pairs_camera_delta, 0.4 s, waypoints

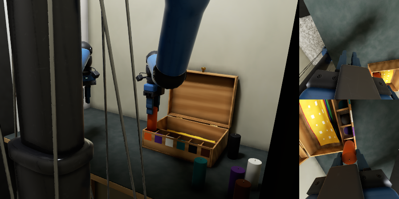R 14 47 1125, -4 96 28, -51 22 -83, 43. L -291 6 1131, -4 96 27, 80 -13 59, 18. Base. Camera 527, 4 -96 -27

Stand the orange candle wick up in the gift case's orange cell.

R: position x=-1 y=+9 z=+2 grip=-8 | L: position x=+0 y=+0 z=+0 | base forward=+0 left=+0 turn_left=+0.0
